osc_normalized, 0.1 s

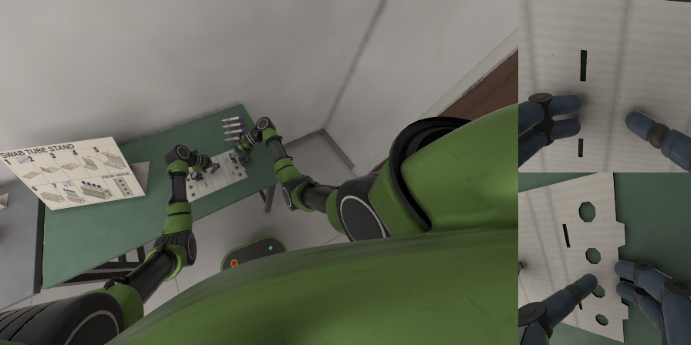R 569 -96 23, -2 39 -92, 7 -92 -39, 16, tips 0 -16 145, 12 18 147, -12 18 147. L 557 76 5, 0 5 -100, 8 -100 -5, 37, tips 0 27 129, 12 -28 130, -12 -28 130. Base. Camera 87 -25 832, 42 -16 -89, -36 -93 0

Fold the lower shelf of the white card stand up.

[-0.004, 0.007, 0.013, -0.009, 0.006, -0.002, 0.78, 0.000, 0.000, 0.000, 0.000, 0.000, 0.000, 0.000, 0.000, 0.000, 0.000, 0.000, 0.000, 0.000, 0.000, 0.000, 0.24, 0.000, 0.000, 0.000, 0.000, 0.000, 0.000, 0.000, 0.000, 0.000, 0.000, 0.000, 0.000]
